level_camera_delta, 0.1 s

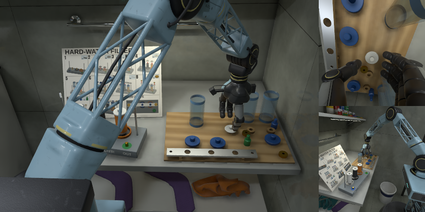R 264 710 902, 0 100 0, -5 0 100, 56, tips 0 -41 176, 30 38 178, 0 38 178, -30 38 178. Base. Camera 780, -2 58 82, 100 3 0

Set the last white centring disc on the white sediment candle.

R499514501500500500501t500500500i500500500m500500500r500500500 B500500500
